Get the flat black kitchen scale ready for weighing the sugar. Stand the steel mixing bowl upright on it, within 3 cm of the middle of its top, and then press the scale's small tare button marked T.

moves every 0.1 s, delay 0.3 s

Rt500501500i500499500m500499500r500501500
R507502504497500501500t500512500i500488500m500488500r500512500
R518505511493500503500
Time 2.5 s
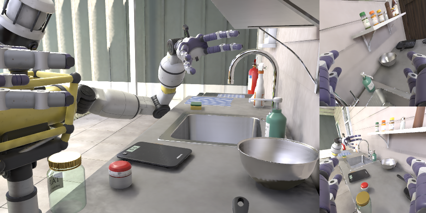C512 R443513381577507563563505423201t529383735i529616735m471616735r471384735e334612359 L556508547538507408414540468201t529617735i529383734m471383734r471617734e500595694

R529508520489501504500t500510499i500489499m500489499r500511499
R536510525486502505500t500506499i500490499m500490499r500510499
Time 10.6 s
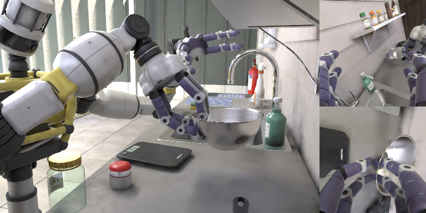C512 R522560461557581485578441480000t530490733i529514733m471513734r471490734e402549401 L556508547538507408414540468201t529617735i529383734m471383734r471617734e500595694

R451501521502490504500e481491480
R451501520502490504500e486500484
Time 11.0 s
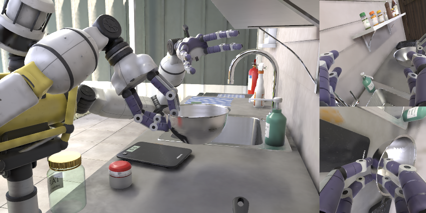C512 R501560471558581492581441492000t530490733i529514733m471513734r471491734e392544390 L556508547538506408414540468201t529617735i529383734m471383734r471617734e500595694

R463511516501493503500
R472517512500495503500
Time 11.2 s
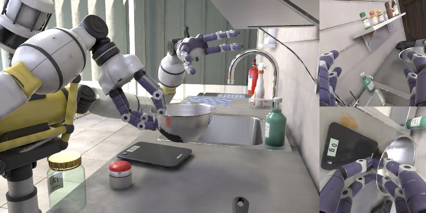C512 R491560475558581497581442497000t530490733i529514733m471513734r471491734e389545387 L556508547538507408414540468201t529617735i529383734m471383734r471617734e500595694

R480521509500497503500
R487523506
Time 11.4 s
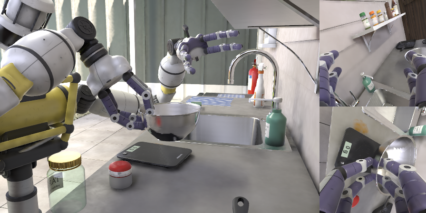C512 R483562479558581500581442501000t530490733i529514733m471513734r471491734e387547384 L556508547538507408414540468201t529617735i529383734m471383734r471617734e500595694

R494522502
R498517500
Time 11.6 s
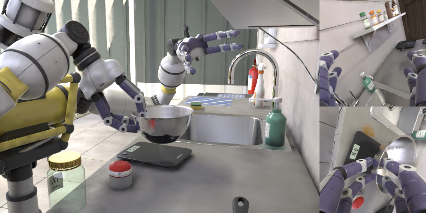C512 R478567481557582501582443504000t530490733i529514733m471513734r471491734e386549383 L556508547538507408414540468201t529617735i529383734m471383734r471617734e500595694

R500513500e501511499
hold
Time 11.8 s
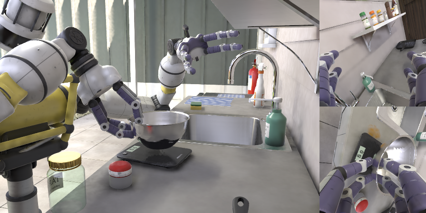C512 R477572482557582501582443504000t530490733i529514733m471513734r471491734e386551382 L556508547538507408414540468201t529617735i529383734m471383734r471617734e500595694

R500502500
R499499500
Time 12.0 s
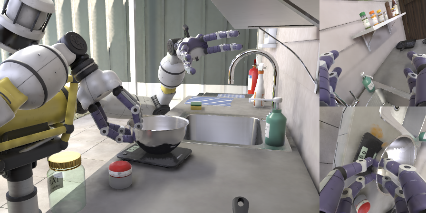C512 R477575482556583501583444504000t530490733i529514733m471513734r471491734e386554382 L556508547538507408414540468201t529617735i529383734m471383734r471617734e500595694

hold
R500500500t500513494i500480491m500475488r500525487
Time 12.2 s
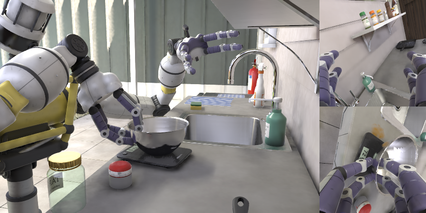C512 R477575482556583502583444504000t530490733i529514733m471513734r471491734e386554382 L556508547538507408414540468201t529617735i529383734m471383734r471617734e500595694

Rt500504498i500493497m500491496r500509496
R500499500t500499500i500501500m500501500r500499500
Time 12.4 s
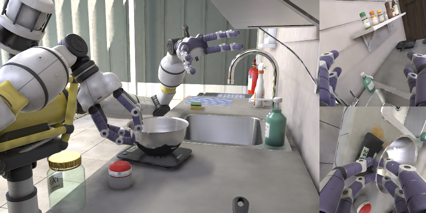C512 R477575482556583502583444504000t530490733i529514733m471513734r471491734e386554382 L556508547538507408414540468201t529617735i529383734m471383734r471617734e500595694

R500498500t500497500i500503500m500503500r500497500
R499496500t500495500i500504500m500504500r500495500
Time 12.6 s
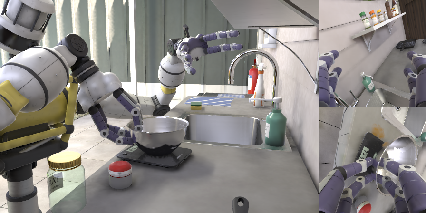C512 R477575482556583502583444504000t530490733i529514733m471514734r471490734e386554382 L556508547538507408414540468201t529617735i529383734m471383734r471617734e500595694

R498488500t500482500i500517500m500516499r500479500
R496477500t500473501i500529501m500527500r500467500
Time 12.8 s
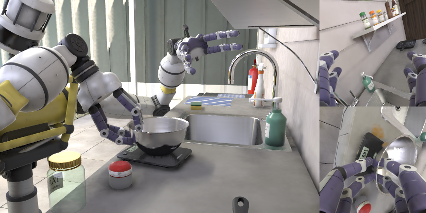C512 R477575482556583502583444504003t530488733i529517734m471516735r471488734e386554382 L556508547538507408414540468201t529617735i529383734m471383734r471617734e500595694

R495466500499499501500t500468501i500536501m500534500r500463500
R494459500497499501500t500464501i500537500m500536500r500464500
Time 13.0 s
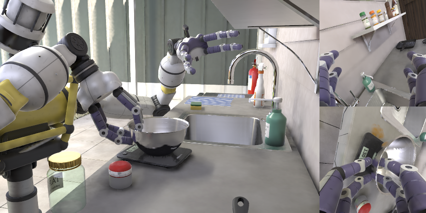C512 R476573482556583502583444504014t530481733i529521734m471520734r471482734e386553382 L556508547538507408414540468201t529617735i529383734m471383734r471617734e500595694

R494452501495499501500t500463500i500537500m500537500r500465500
R493447501493499501500t500464500i500538500m500537500r500463500e504460517
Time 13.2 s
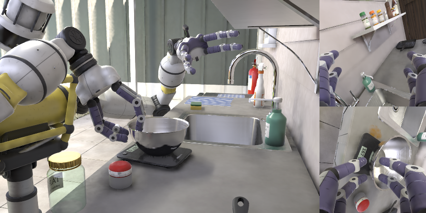C512 R475566482556583502583444505059t530460734i529544735m471541735r471457734e386548383 L556508547538507408414540468201t529617735i529383734m471383734r471617734e500595694

R494447501493498501500t500467500i500538500m500537500r500463500
R496451500493498501500t500464500i500533500m500534500r500466500
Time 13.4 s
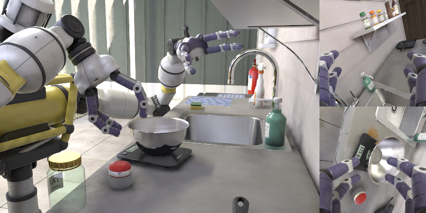C512 R474556482555583500583445507107t530435735i529567735m471564735r471435735e386540386 L556508547538507408414540468201t529617735i529383734m471383734r471617734e500595694

R507463498493499501500t500476501i500520500m500527500r500474500e492455515
R519481496493499501500t500487500i500512499m500516499r500484499e484453511
